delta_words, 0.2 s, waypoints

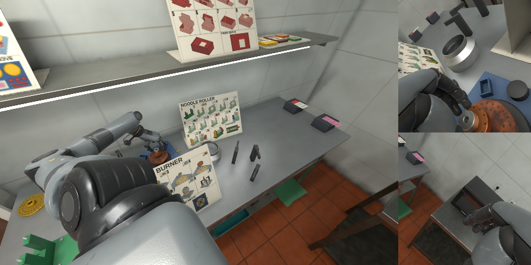R 567 182 -84, 0 100 0, 81 0 58, 96, tips 17 -13 122, 29 106 123, 6 107 125, -18 107 121. L -243 650 563, -1 100 1, -97 -1 -26, 35, tips 16 -22 123, 26 -74 125, 6 -73 124, -13 -40 64. Base. Head 54 43. Camera 768, 0 68 73, 100 0 0

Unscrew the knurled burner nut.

R right 0 tipaway 0t500500500 L away 3 tipnear 1 cw 26 close 2t501500500i500502500m500502501r500500502 B500500500
